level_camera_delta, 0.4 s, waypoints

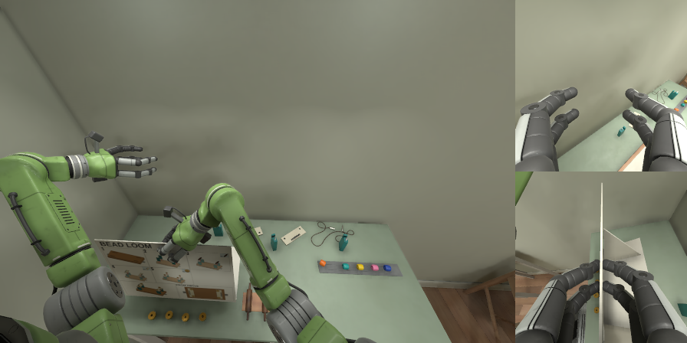R -258 534 271, -71 69 -13, 3 21 98, 0, tips 18 -6 146, 18 8 146, -18 7 146, -18 -6 146. L -360 376 491, 56 41 72, 79 0 -61, 69, tips 18 43 147, 18 -42 147, -18 -42 147, -18 42 147. Base. Camera 847, 0 66 76, 100 0 0

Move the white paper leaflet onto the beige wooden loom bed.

R502527512499501501501t500509496i500487494m500488495r500512494 L500499499500500500501t500500500i500500500m500500500r500500500 B500500500
